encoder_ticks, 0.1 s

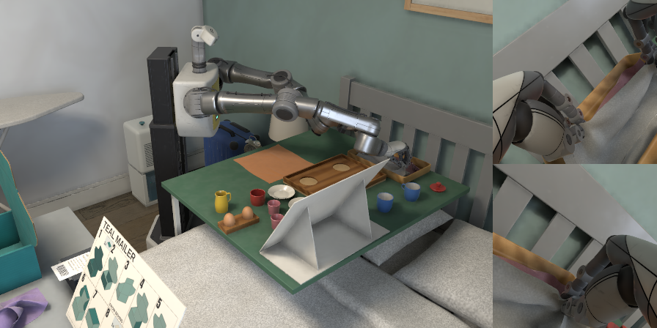R joints 95 41 -136 32 -141 -28 -80, 930 -333 56, 44 19 -88, 80 36 48, 0, tips 17 43 134, 25 53 135, 9 54 136, -11 51 132. L joints 100 -5 -100 44 52 -71 100, 811 -196 70, 35 9 -93, -90 -24 -36, 0, tips 20 -56 129, 27 -66 137, 5 -58 134, -11 -56 131. Torso joints 552. Base. Camera 449 -2114 978, -8 88 -47, 100 8 -1
3133,2513,501,2414,441,1726,1134,0,17,43,134,25,53,135,9,54,136,-11,51,132,3183,1989,907,2544,2641,1243,3190,0,20,-56,129,27,-66,137,5,-58,134,-11,-56,131,552,0,0,2048

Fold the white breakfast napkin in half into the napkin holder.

3121,2488,491,2377,429,1719,1164,0,22,82,113,19,30,124,5,40,128,-11,51,132,3171,1987,910,2519,2652,1266,3165,0,22,-80,115,21,-38,124,6,-51,130,-11,-55,131,552,0,0,2048
